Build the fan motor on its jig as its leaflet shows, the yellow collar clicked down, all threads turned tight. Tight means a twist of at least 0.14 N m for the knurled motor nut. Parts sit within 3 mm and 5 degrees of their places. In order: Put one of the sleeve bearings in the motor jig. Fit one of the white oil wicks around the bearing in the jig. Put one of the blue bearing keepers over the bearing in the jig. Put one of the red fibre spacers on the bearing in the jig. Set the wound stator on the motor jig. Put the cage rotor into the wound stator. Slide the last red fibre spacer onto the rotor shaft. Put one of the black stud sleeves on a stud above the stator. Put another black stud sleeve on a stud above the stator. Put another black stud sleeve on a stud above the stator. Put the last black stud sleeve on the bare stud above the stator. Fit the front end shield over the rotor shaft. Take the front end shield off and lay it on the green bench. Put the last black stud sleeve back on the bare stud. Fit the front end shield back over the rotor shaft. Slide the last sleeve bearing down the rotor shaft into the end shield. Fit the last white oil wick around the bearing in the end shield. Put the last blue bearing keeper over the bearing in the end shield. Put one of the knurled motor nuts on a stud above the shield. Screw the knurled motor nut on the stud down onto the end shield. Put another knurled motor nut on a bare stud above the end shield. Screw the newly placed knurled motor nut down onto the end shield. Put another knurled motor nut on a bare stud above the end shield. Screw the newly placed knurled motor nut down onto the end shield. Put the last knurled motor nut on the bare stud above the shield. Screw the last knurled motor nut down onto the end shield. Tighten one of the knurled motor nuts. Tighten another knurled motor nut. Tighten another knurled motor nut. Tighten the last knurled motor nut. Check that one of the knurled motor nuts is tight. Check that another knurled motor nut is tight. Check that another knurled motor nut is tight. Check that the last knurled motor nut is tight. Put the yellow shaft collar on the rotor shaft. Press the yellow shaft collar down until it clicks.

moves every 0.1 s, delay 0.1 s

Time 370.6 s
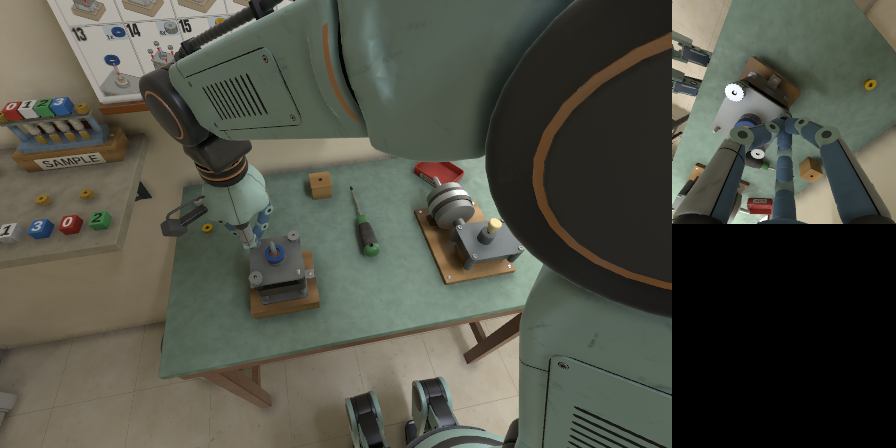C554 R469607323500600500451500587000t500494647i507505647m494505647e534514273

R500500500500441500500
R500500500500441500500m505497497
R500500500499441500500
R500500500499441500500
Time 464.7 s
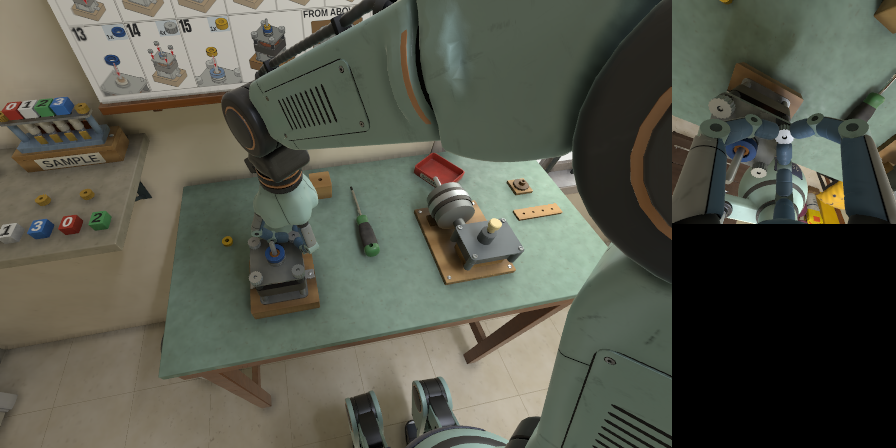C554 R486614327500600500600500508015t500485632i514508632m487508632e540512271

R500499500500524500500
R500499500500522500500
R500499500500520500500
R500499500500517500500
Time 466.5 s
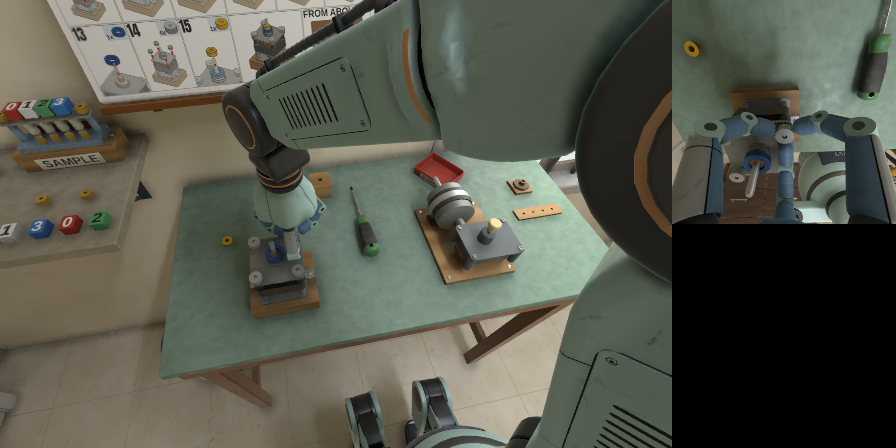C554 R485613327500600500593500463024t500480632i519509633m484511633e540512271

R500500500500466500500
R501500500500460500500
R500500500500463500500
R500500500500475500500
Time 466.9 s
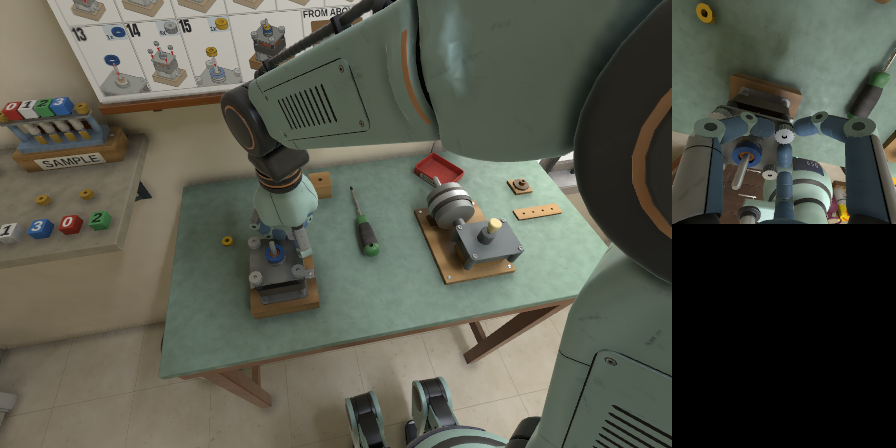C554 R486613327500600500600500510024t500480632i518510633m483511633e540512271

R500500500500487500500t500505501i495498500m504497500
hold
R500500500500499500500t500505500m504497500
Rt500500499i499500499m501499499
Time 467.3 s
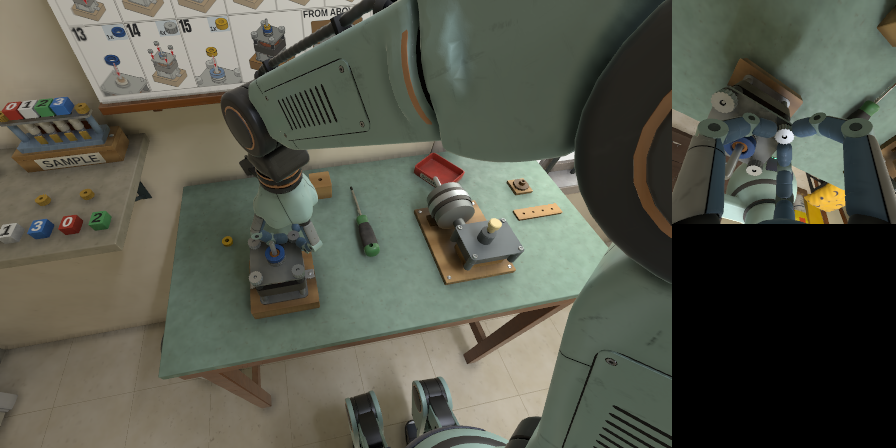C554 R486613327500600500596500528017t500484633i515509633m486509634e540512271

Rt500506495i491495493m509494493
Rt500512491i483490486m517490486
Rt500517487i478487480m522487479
Rt500516489i479488482m521488481
R500499500500501500500
R500499500500507500500
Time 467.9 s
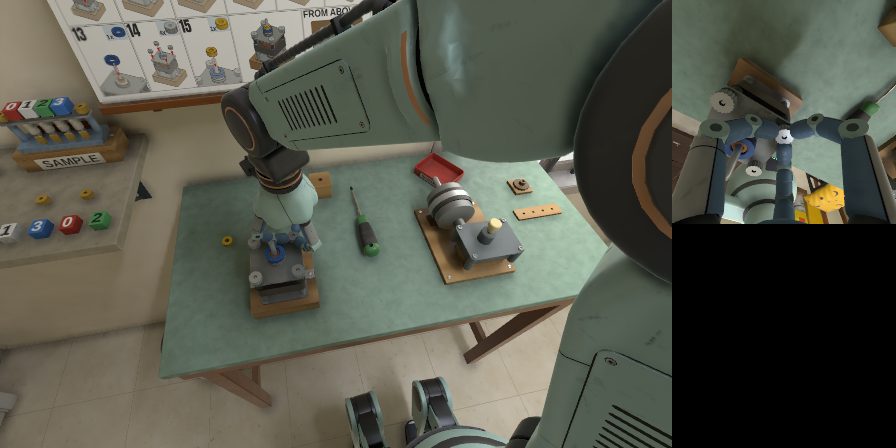C554 R486614327500600500596500527015t500485632i514508632m487508632e540512271

R500499500500514500500
R500499500500517500500
R500499500500517500500
R500500500500515500500
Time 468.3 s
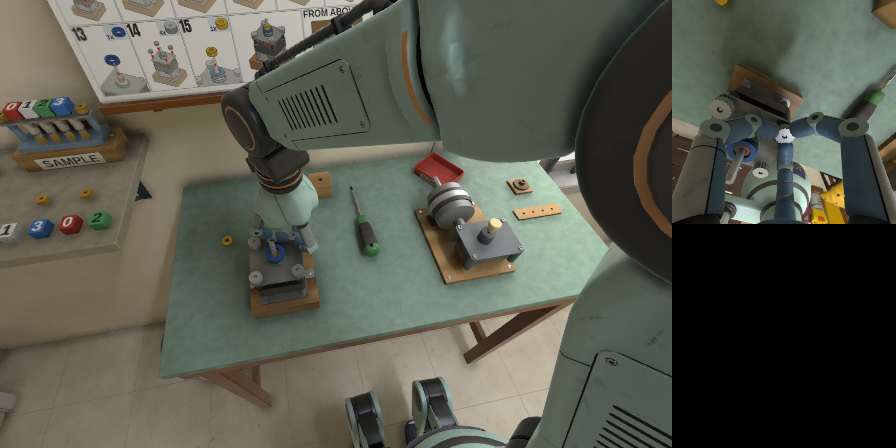C554 R486614326500600500600500508015t500485632i515506632m489509632e540512271

R500500501500514500500t500516488i476490481m519485481
R500500501500513500500
R500500500500511500500
R500499500500510500500
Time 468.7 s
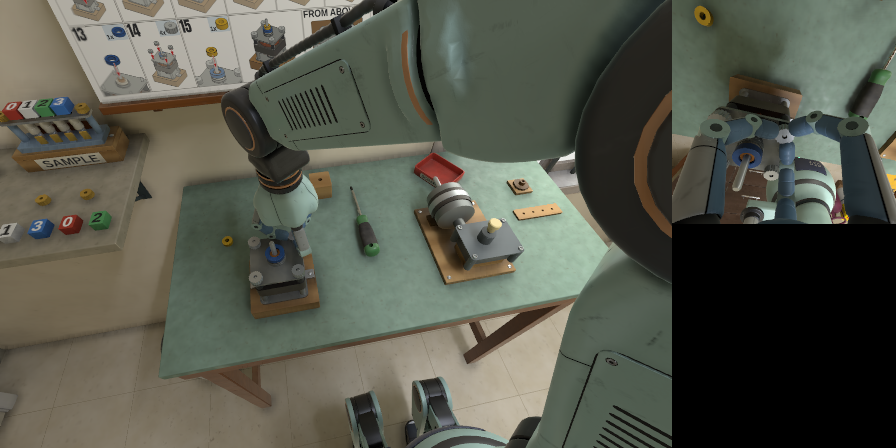C554 R486614327500600500599500488015t500485632i516505632m489511632e540512271

R500499500500510500500i475493481m517483481
R500499500500509500500
R500499500500508500500i475494481m517481481
R500499500500508500500
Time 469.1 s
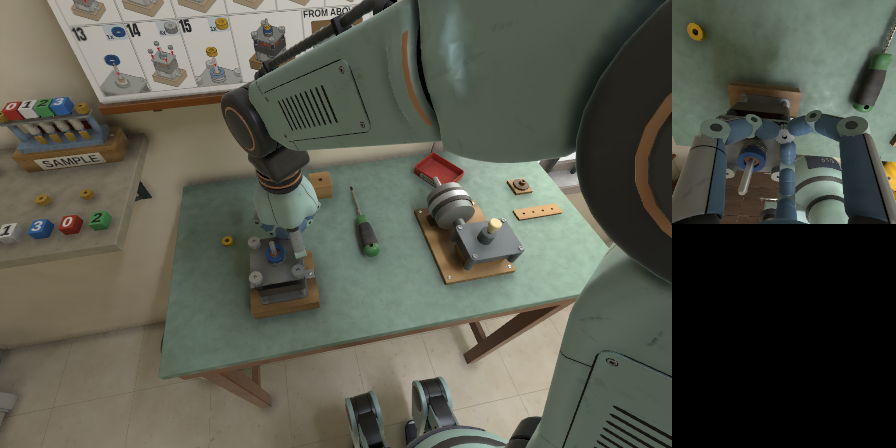C554 R486614327500600500597500475015t500485632i516504632m490511632e540512271

R500499500500508500500
R500499500500508500500i474495481m516480481
R500499500500507500500
hold
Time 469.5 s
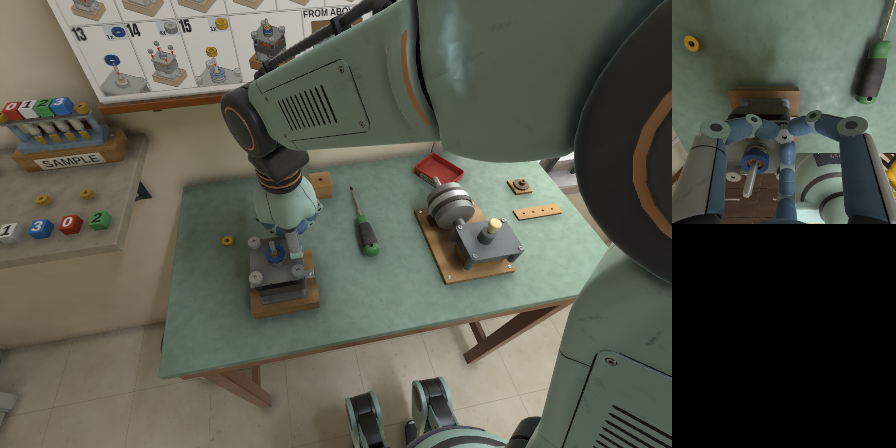C554 R486614327500600500594500465015t500485632i516504632m489511632e540512271

hold
Ri474496481m516479480
hold
Ri473497481
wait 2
Rt500508494i486496491m510490491
Rt500501500i500499500m501500500
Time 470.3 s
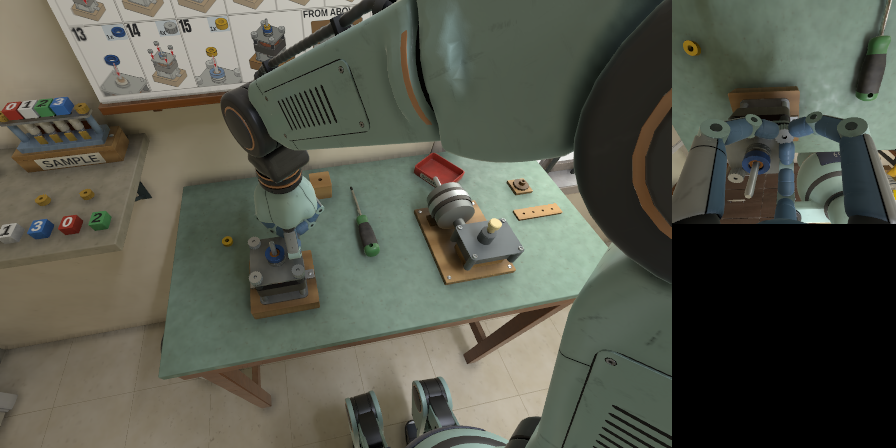C554 R486614327500600500593500464015t500485632i515506632m489510632e540512271

Rt500498500i502500500m498501500
Rt500496500i504501500m496502500
Rt500496499
hold
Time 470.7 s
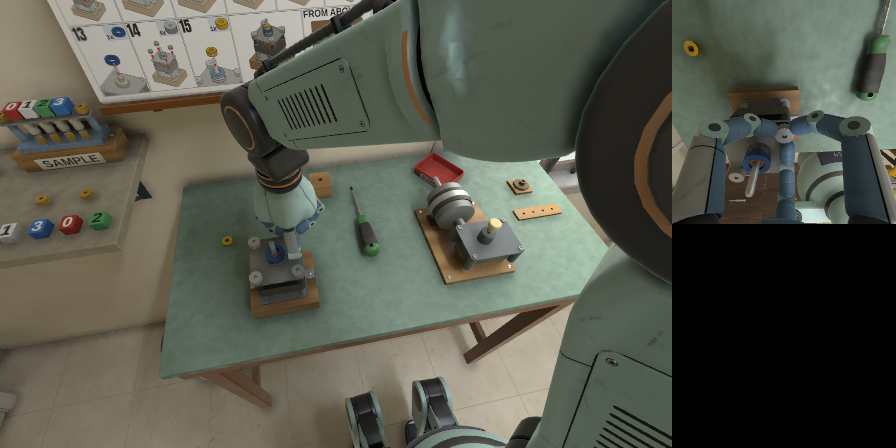C554 R486613327500600500593500463021t500482632i518506632m486512632e540512271

Rt500499500i500501500m498500500
Ri499502500m498499500
R500500500500491500500i499503500
R500500500500473500500m498499500
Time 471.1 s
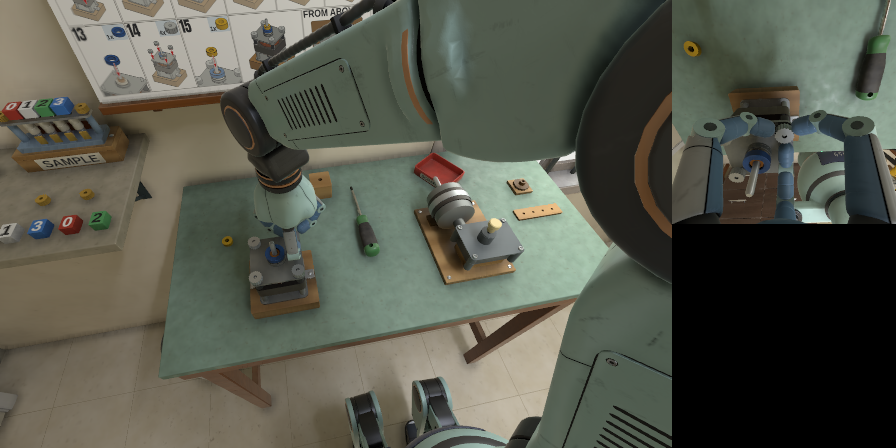C554 R486613327500600500595500468024t500480632i518508632m484511632e540512271

R500500500499462500500m499499500
R500500500499460500500
R500500500500468500500i500501500
R500500500500481500500
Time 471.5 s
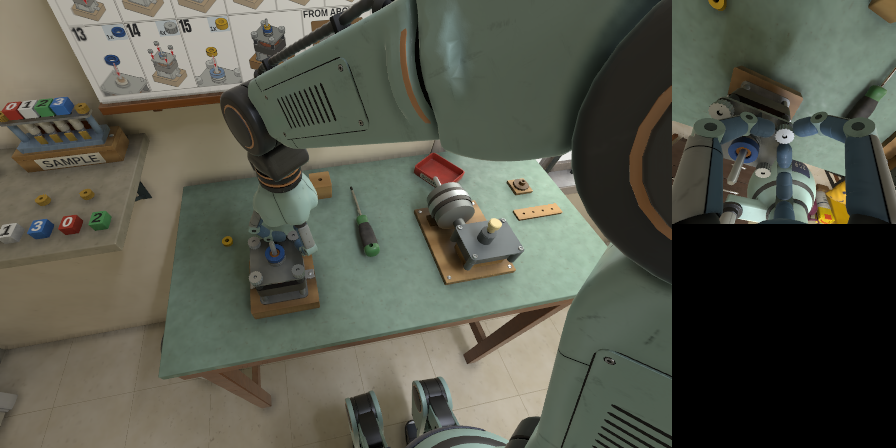C554 R486613327500600500598500521024t500480632i518510632m483510632e540512271

R500500500500492500500t500505500i496498500m504497500
R500500500
Ri496498500m504497500
Rt500499500i500501500m502499500
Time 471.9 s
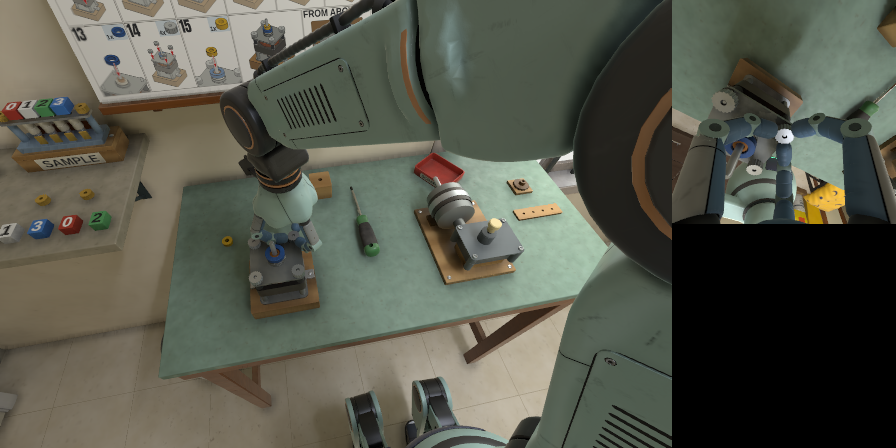C554 R485613327500600500596500528018t500483633i515509633m486508633e540512271

Rt500504497i493496495m507496495
Rt500510493i485491489m514492489
Rt500511493i485491488m514492488
Rt500509495i487492491m513493491
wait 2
R500500500500504500500t500509494i486492490m514492490
R500500500500511500500t500511493i484490488m515491488
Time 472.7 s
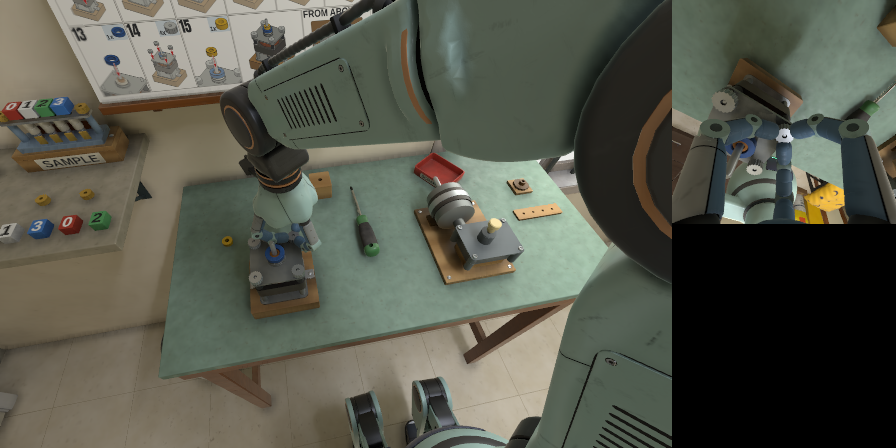C554 R486613327500600500597500525015t500485632i514508632m487508632e540512271

R500500500500515500500
R500500500500516500500i484491488
R500500500500516500500t500511492i482491486m515490487
R500500500500515500500t500513490i480491484m516488485
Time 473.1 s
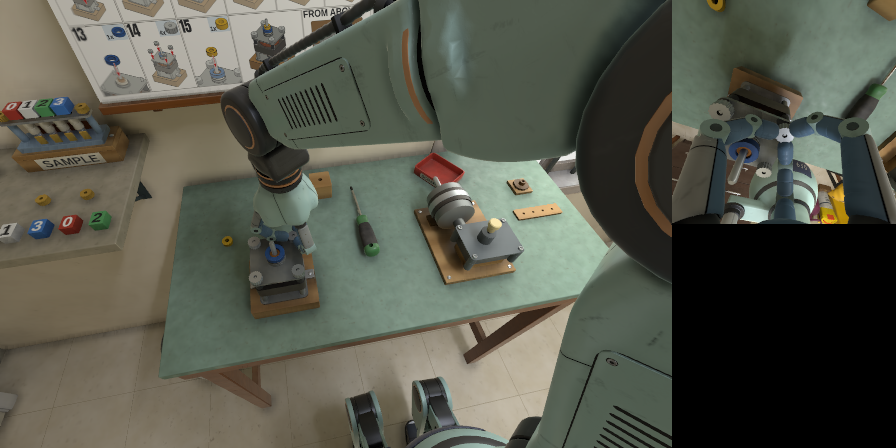C554 R486613326500600500600500502015t500485632i516506632m489509632e540512271

R500500500500513500500
R500500500500512500500i479493484m515487485
R500500501500511500500
R500500501500510500500
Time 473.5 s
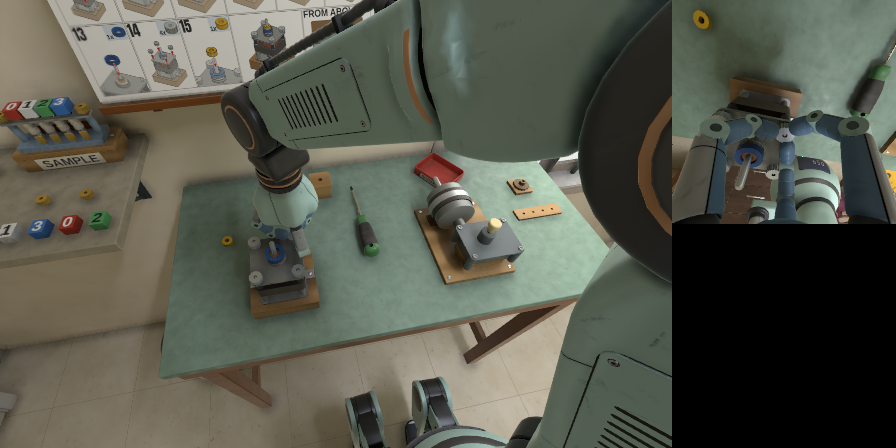C554 R486613326500600500599500485016t500485632i516505632m489511632e541512271

R500500500500509500500t500513491i478494484m514484485
R500500500500509500500
R500500500500509500500i477496484m513483485
R500500500500508500500
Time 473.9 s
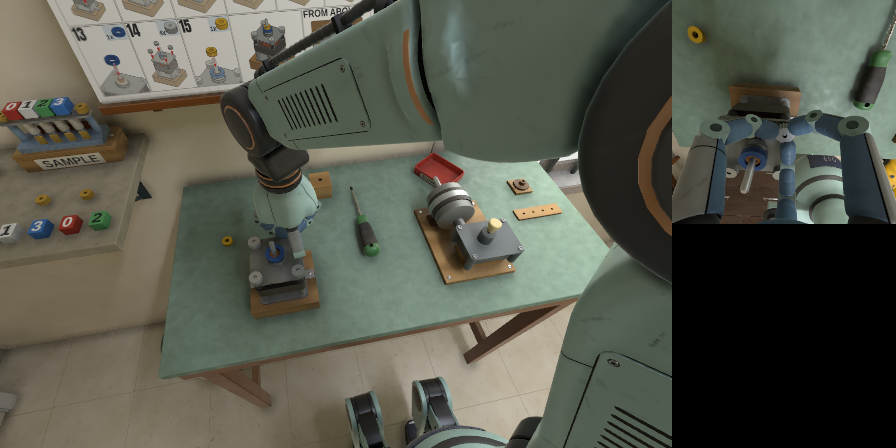C554 R485613326500600500596500472016t500485632i516504632m490511632e540512271

R500500500500507500500
R500500500500507500500i477498484m512481485
R500500500500506500500
hold
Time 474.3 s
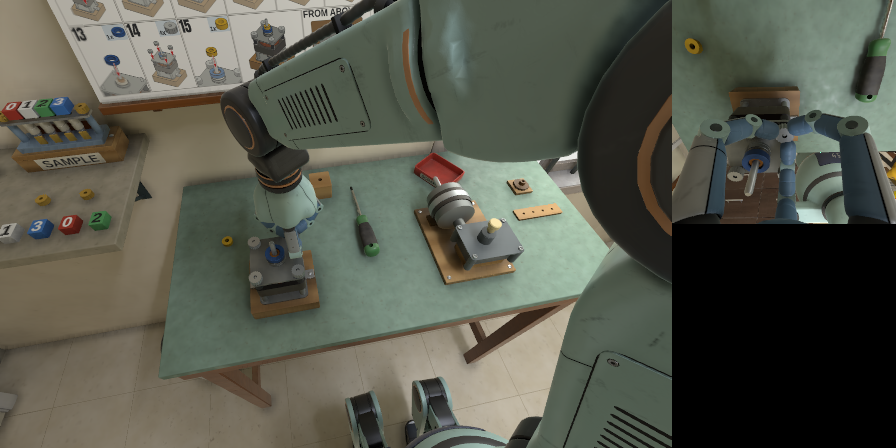C554 R485613327500600500593500464015t500485632i516504632m489511632e540512271

hold
Ri476499484m512480485
hold
Ri476500484m511479484
R500501500
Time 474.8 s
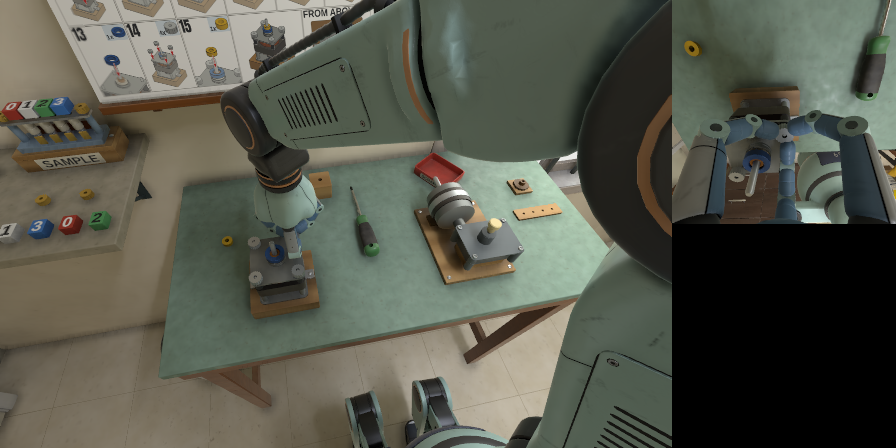C554 R485613327500600500593500463015t500485632i516504632m489511632e540512271

hold
hold
Rt500507496i489497494m508491493
Rt500499500i499500500m501500500
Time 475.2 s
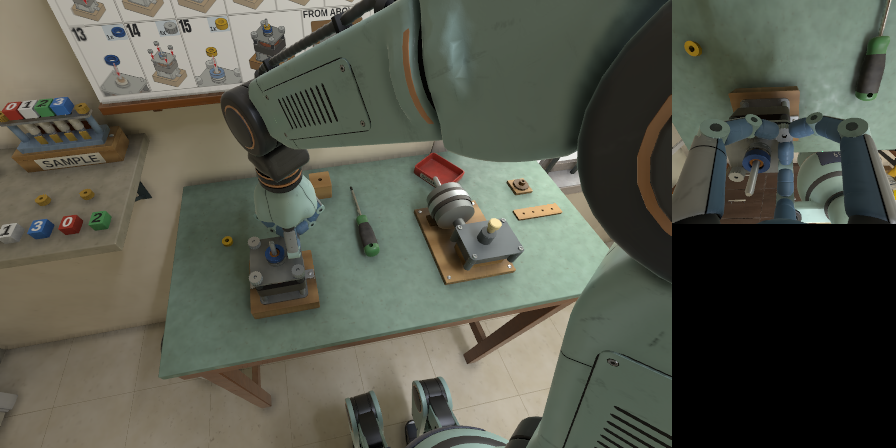C554 R486613327500600500593500463015t500485632i514506632m488509632e540512271

Rt500498500i502501500m498501500
Rt500496500i503502500m496502500
hold
hold
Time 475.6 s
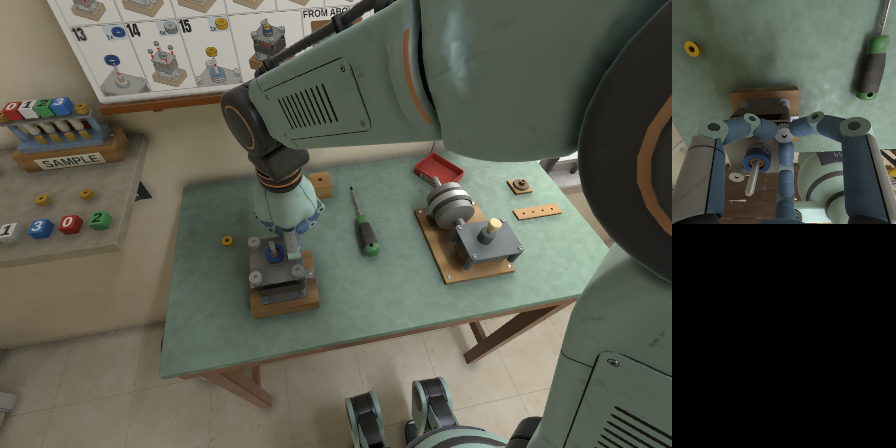C554 R486613327500600500593500463020t500482632i517507632m486511632e540512271

Rt500499500m498500500
Ri500501500
R500500500500491500500i500502500
R500500500499473500500t500499501i500502501
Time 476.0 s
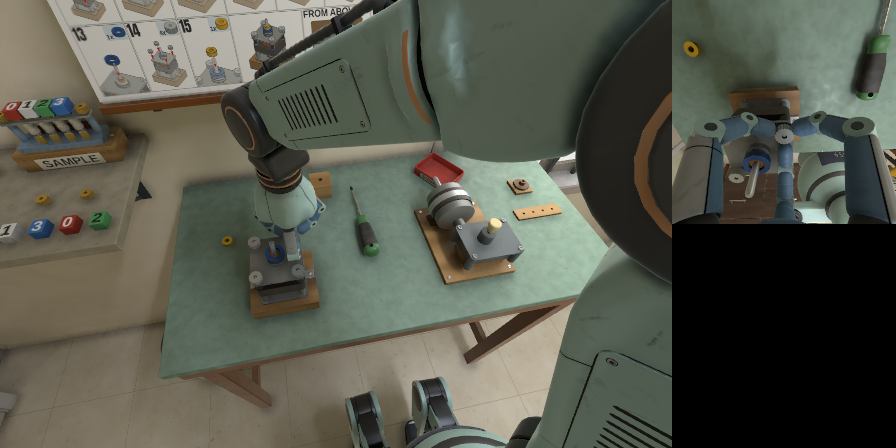C554 R486613327500600500595500467023t500481632i517509632m484511632e540512271

R500500500499461500500m499499501
R500500500500460500500m499499500
R500500500500468500500
R500500500500482500500
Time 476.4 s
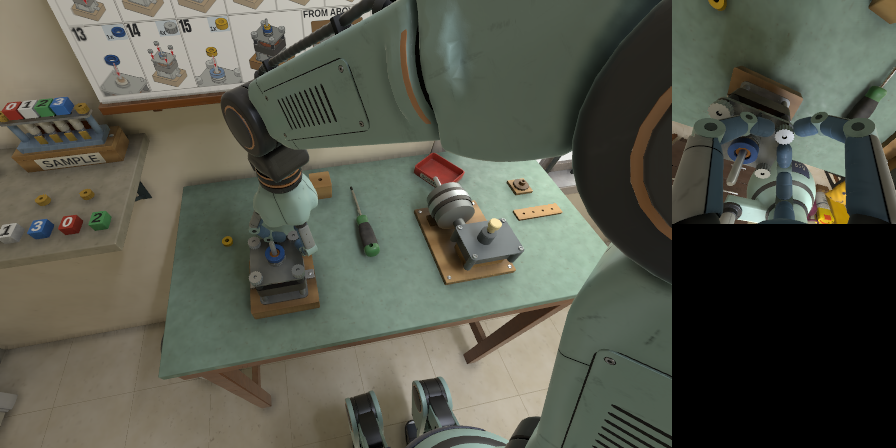C554 R485613327500600500598500521024t500480633i518510633m483510632e540512271

R500500500500492500500t500505500i495498500m504498500
hold
Rt500505500i495497500
Rt500499500i500500499m504497500
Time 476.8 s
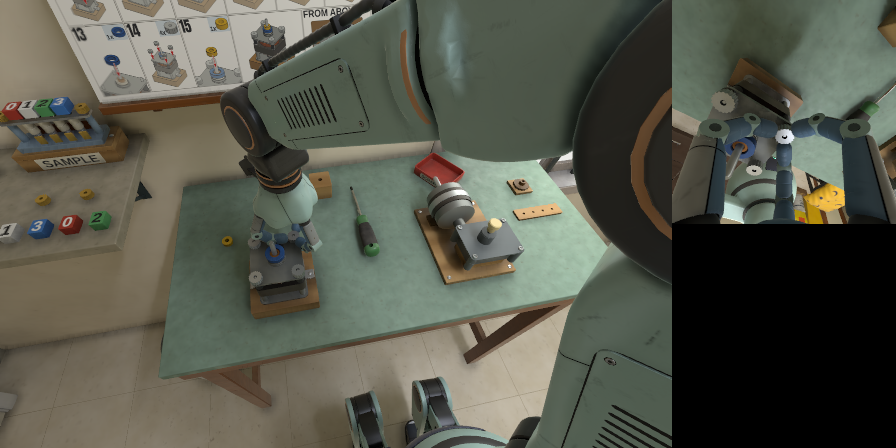C554 R486613327500600500596500528018t500483633i515509633m486508633e540512271

Rt500504496i492495494m507496495
Rt500510492i485491488m514492489
Rt500511492i484491488m514492488
Rt500509495i486492490m512493491
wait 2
R500500500500504500500m513493490
R500500500500511500500
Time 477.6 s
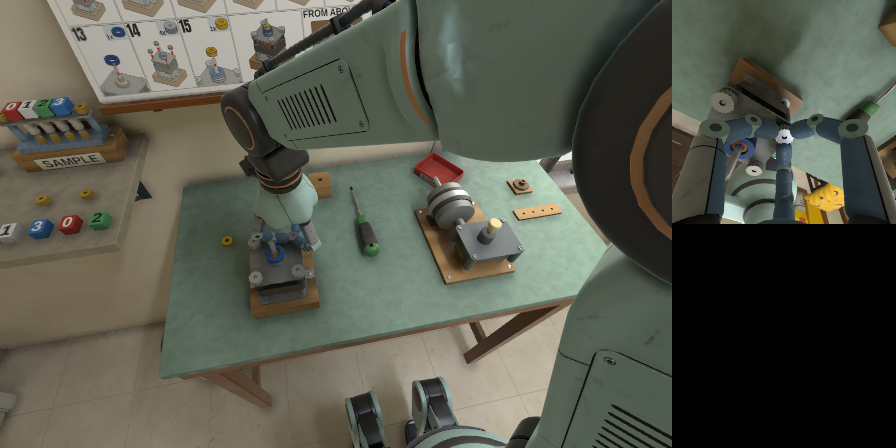C554 R486614327500600500596500527015t500485632i514508632m487508632e540512271

R500499500500515500500
R500499500500516500500
R500499500500516500500
R500500500500515500500t500510493i483493488m513490489
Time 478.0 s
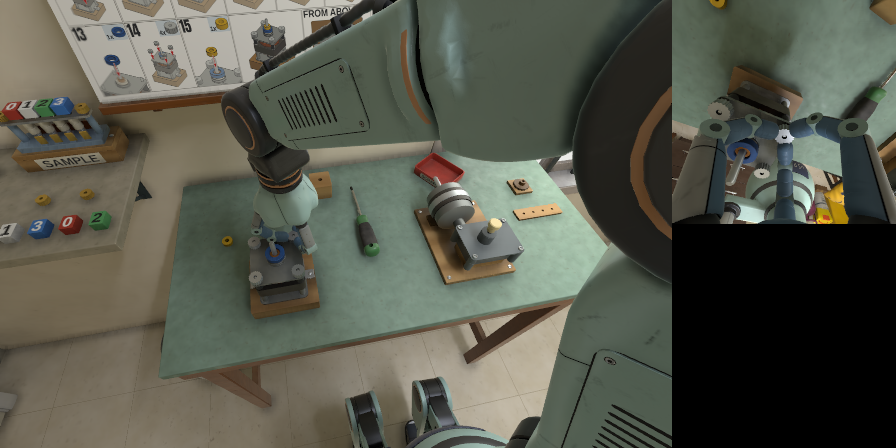C554 R486614327500600500600500505015t500485632i515506632m488509632e540512271

R500500500500513500500t500512492i481493486m514488487
R500500500500511500500t500513491i479492484m516487485
R500500500500511500500i478493484m515486485
R500500500500510500500
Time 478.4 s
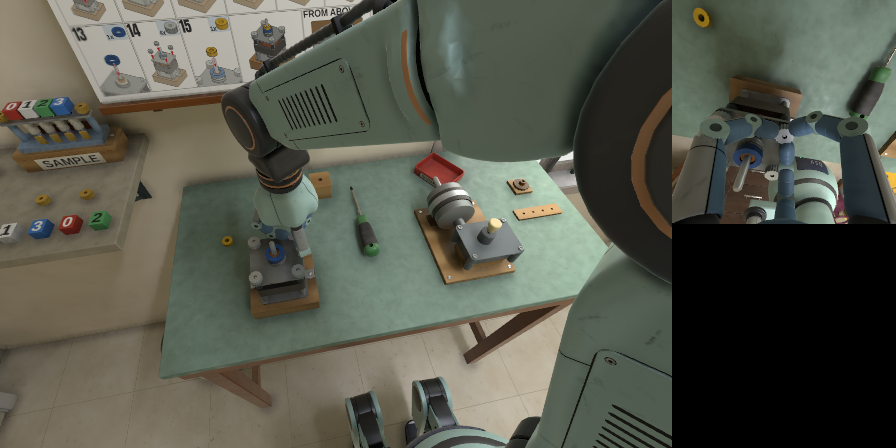C554 R486614327500600500599500487016t500485632i516505632m489510632e540512271

R500500500500509500500i478494484m514485485
R500500500500509500500
R500500500500508500500i477496484m514483485
R500499500500508500500
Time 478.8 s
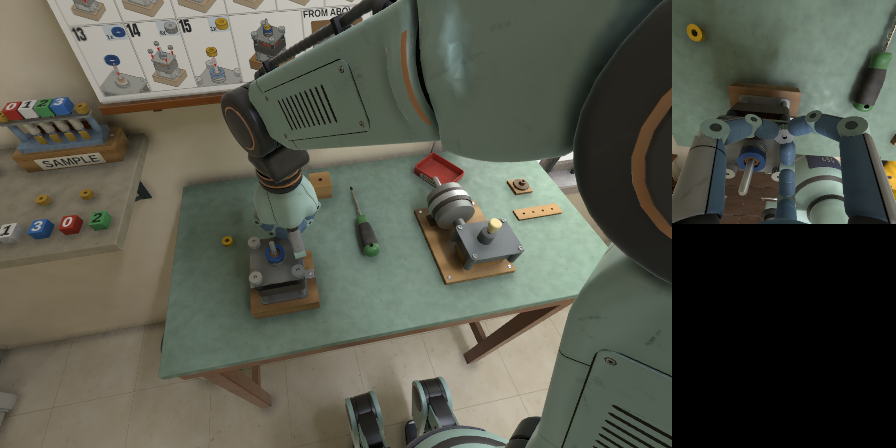C554 R486614327500600500597500474016t500485632i516504632m489511632e540512271

R500499499500508500500
R500500499500508500500i477498484m513481484
R500500499500506500500
hold
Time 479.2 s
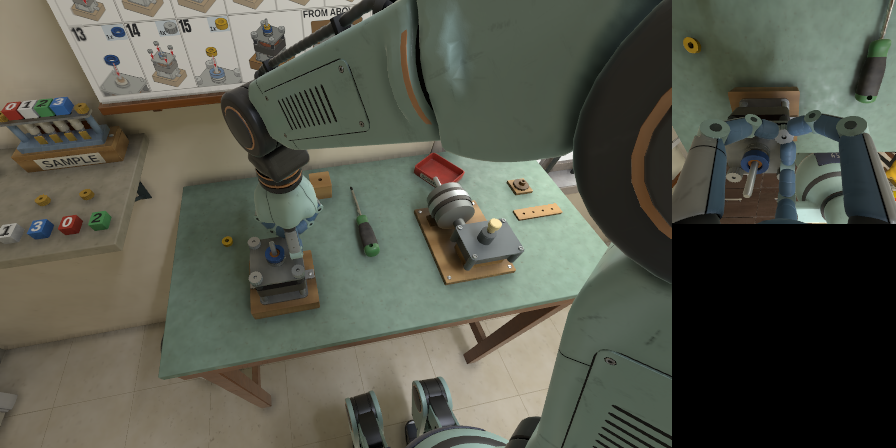C554 R486614327500600500593500464015t500485632i515503632m489511632e540512271

Ri476499484m512480484
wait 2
Rt500507496i487498493m508490493
Rt500501500i500499500m501500500
Rt500498500i502501500m499502500
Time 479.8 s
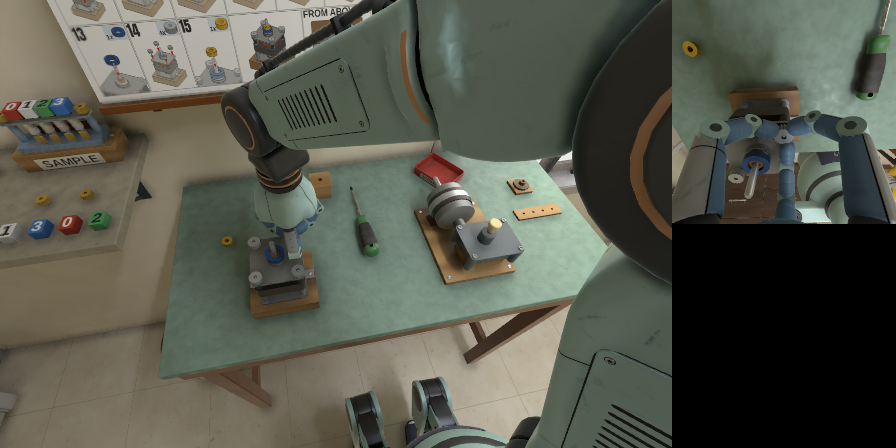C554 R486614327500600500593500463016t500485632i516503632m489511632e540512271

Rt500496500i503502500m496502500
R500500500
hold
Ri501501500m499501500
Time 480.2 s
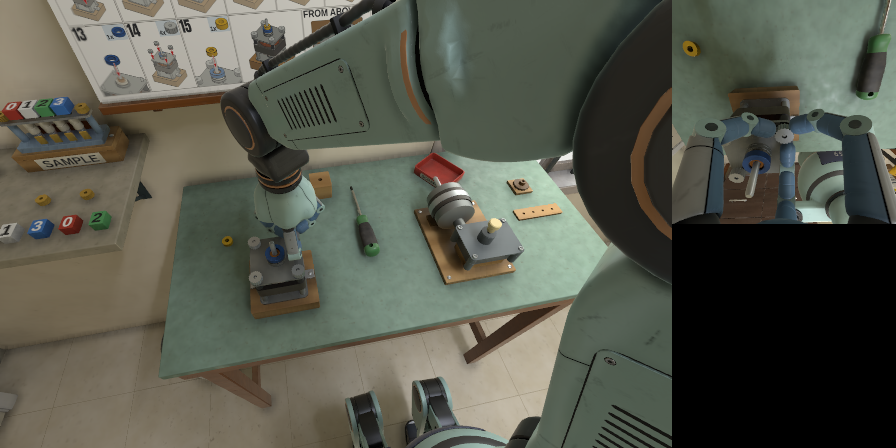C554 R486614327500600500593500462023t500481632i519505632m485513632e540512271

Ri500503500m499499500
Rt500499500i499504500m498498500
hold
Ri499502500
Ri500501500m499499500
Ri500501500
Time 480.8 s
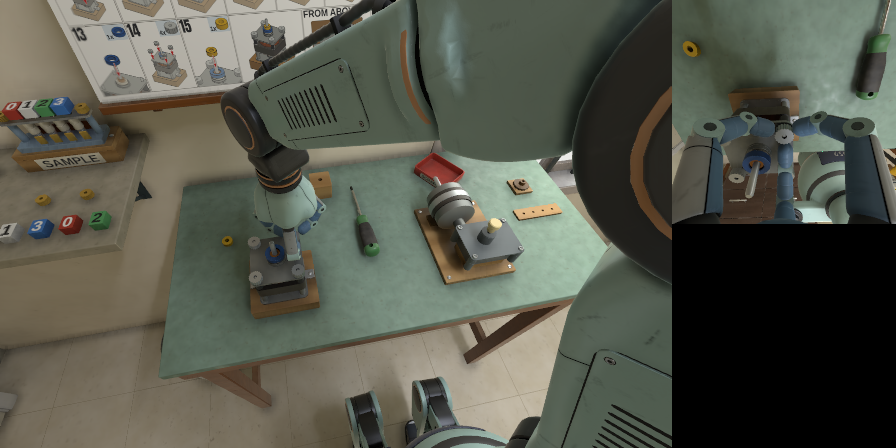C554 R486614327500600500593500462024t500480632i517509632m483511632e540512271

R500494500
R500485500
R500478498500497500500
R501476496500493500500
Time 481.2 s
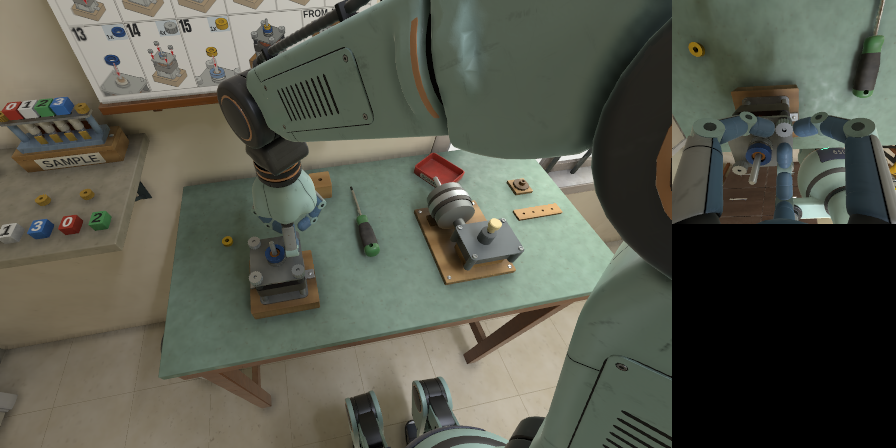C554 R486608326500600500593500464024t500480632i517510632m483510632e542511270

R502479491500482501500
R503486483500467501500
R504492478500458500500
R504498478500456500500
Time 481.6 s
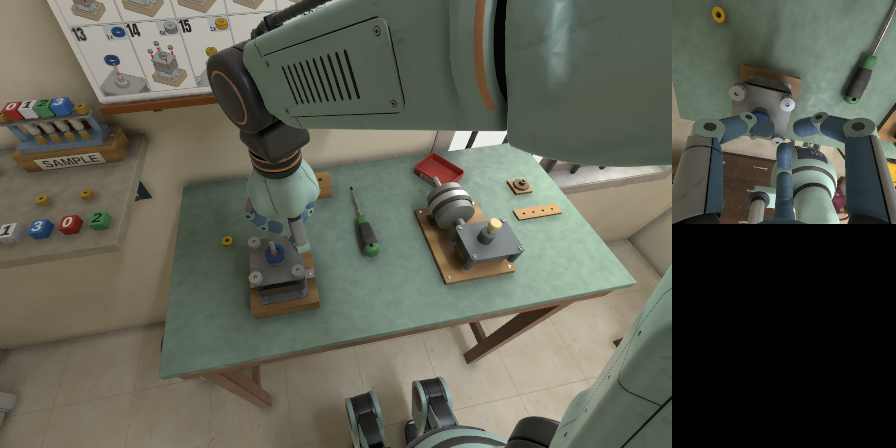C554 R487601320499600501600501506024t500480632i517510632m483510632e547508264

R504506479499456500500
R504514479499455499500
R503518483500462499500
R502518489500476500500
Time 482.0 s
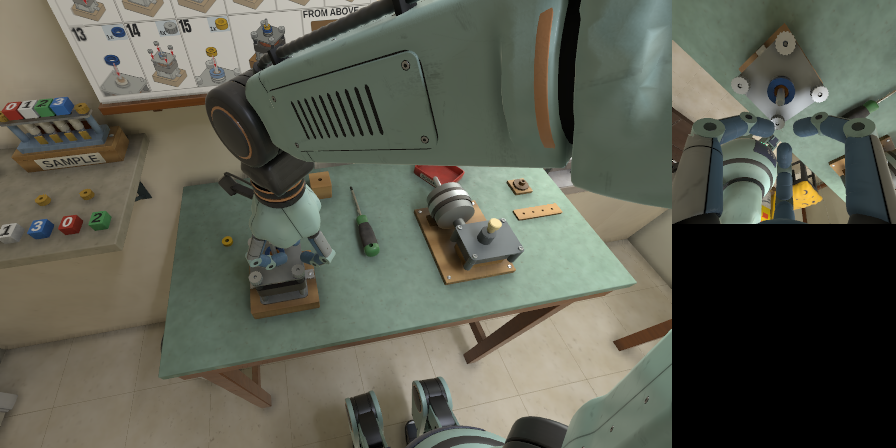C554 R488606311500600501577500564024t500480632i517510632m483510632e549507261

R502514495499488500500
R501507498499495500500
hold
hold
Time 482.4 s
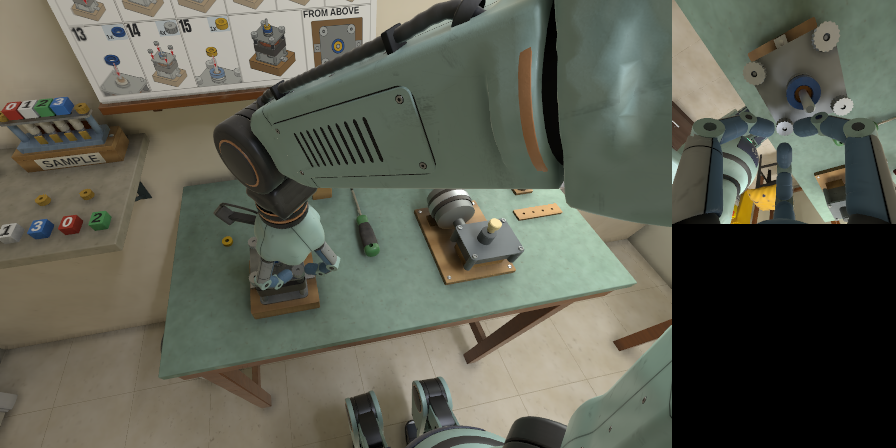C554 R489610310500600500569500572024t500480632i517510632m483510632e549507261

R500504500
R500509500
R500509500
R500506500
R500504500
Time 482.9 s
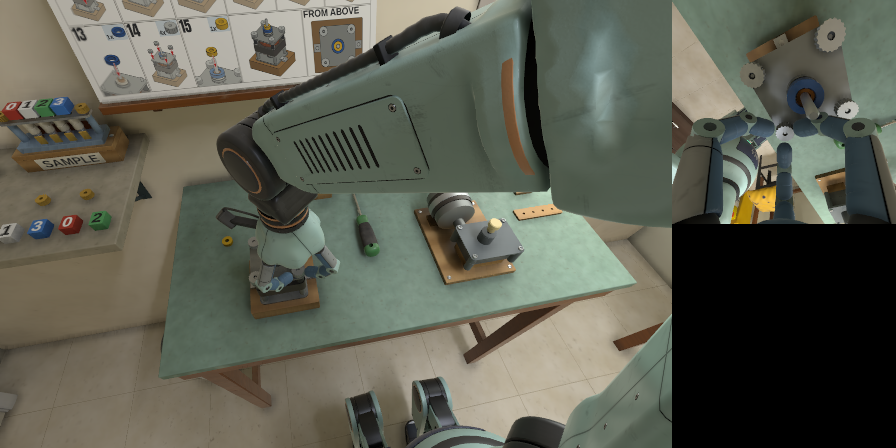C554 R489613310500600500569500572024t500480632i517510632m483510632e548508262

Rt500505500i496498500m503497500
hold
R500500500i496498500m504498500
Rt500504501i500501500m504498501
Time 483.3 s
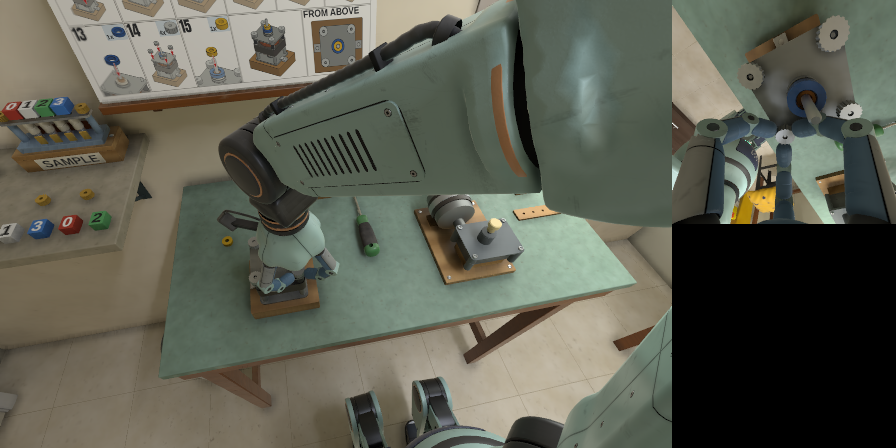C554 R489614310500600500569500572018t500484632i515509633m485508632e548508262

Rt500502499i495497497m504498498
Rt500508494i486492490m512493491
Rt500511491i482490486m516491486
Rt500510492i484491487m515491487
Rt500511492i483491487m516491487
Rt500512491i481489485m517490485
R500500500500502500500t500514490i479488483m519489483
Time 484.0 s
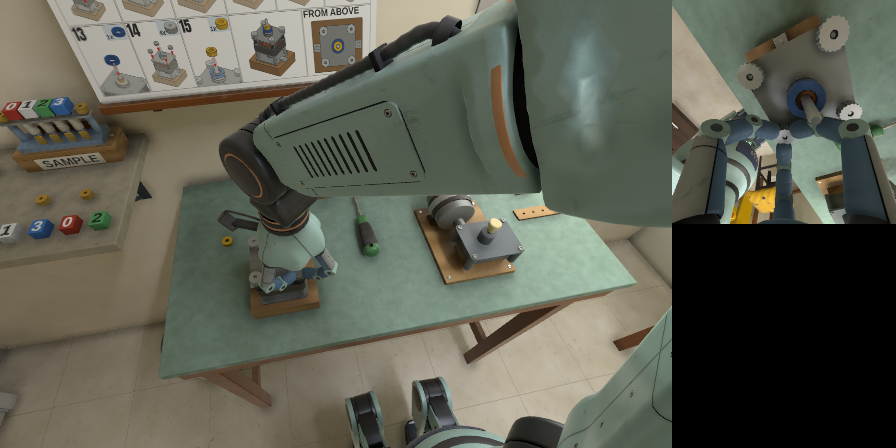C554 R489614310500600500569500572015t500486632i514508632m487508632e548508262

R500500500500508500500t500514489i479488481m520488482
R500500500500514500500
R500500500500517500500i478488481
R500500500500517500500
